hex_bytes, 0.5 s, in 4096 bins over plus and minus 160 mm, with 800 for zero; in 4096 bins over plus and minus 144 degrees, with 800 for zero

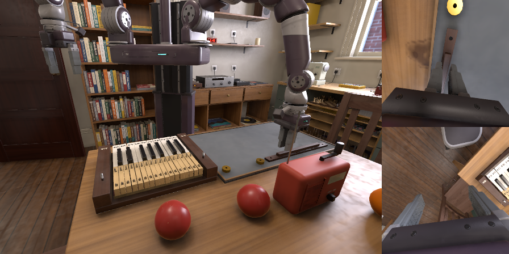R -447 45 661, 0 100 0, 96 0 -27, 94. L 338 287 561, 0 100 1, -39 -1 92, 17. Base. Camera 341, 0 36 93, 100 -1 0

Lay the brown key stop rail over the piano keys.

8008008008008008000008218019348027FC805D0C800800800
